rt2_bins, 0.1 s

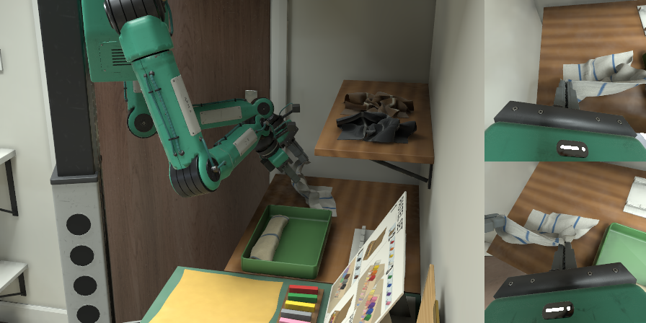R 502 16 899, 61 10 -78, 18 -98 1, 2. L 563 173 901, 62 -20 -76, -49 -85 -18, 2. Base. Camera 113 -1744 1629, 12 93 -35, 99 -13 -1

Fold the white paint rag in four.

0 123 130 122 128 135 131 255 123 130 122 131 136 129 255 128 128 128
